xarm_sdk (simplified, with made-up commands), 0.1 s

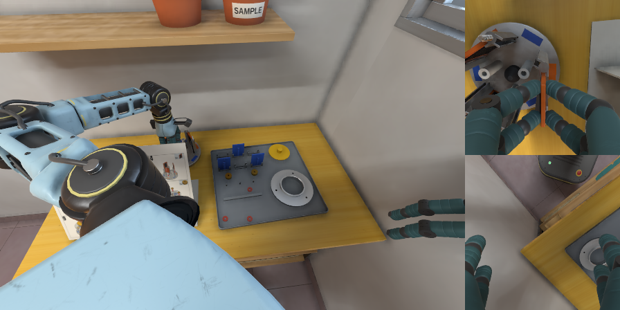R 402 -98 1161, 0 0 -100, -29 96 0, 112, tips 19 -66 131, 19 66 131, -19 66 131, -19 -66 131. L 246 585 944, 1 2 -100, -64 -77 -2, 0, tips 19 8 130, 19 -8 131, -19 -8 130, -19 9 130. Base. Head 49 50. Camera 102 61 1469, 42 49 -77, 76 -65 0
right.set_servo_cartesian([401.8, -98.0, 1160.9, -179.9, -0.1, -162.9])
right.set_gripper_position(850)
right.move_thumb(18.6, -65.9, 131.1)
right.move_index(18.6, 65.7, 131.2)
right.move_middle(-18.6, 65.7, 131.2)
right.move_ring(-18.6, -65.7, 131.2)
left.set_servo_cartesian([246.2, 584.7, 943.9, -178.9, 0.3, -39.7])
left.set_gripper_position(1)
left.move_thumb(18.7, 8.4, 130.0)
left.move_index(18.6, -7.9, 130.7)
left.move_middle(-18.6, -8.2, 130.0)
left.move_ring(-18.6, 8.6, 130.1)
base.move(0.0, 0.0, 0.0)
head.move(49.4, 49.9)

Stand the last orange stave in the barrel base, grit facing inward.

right.set_servo_cartesian([401.9, -98.3, 1160.9, -179.9, -0.1, -162.9])
left.set_servo_cartesian([245.2, 584.8, 925.9, -178.8, 0.3, -39.7])
left.set_gripper_position(0)
left.move_thumb(18.7, -2.5, 124.3)
left.move_index(18.6, 10.8, 120.6)
left.move_middle(-18.6, 7.9, 122.0)
left.move_ring(-18.6, -9.2, 120.3)
head.move(49.3, 49.9)
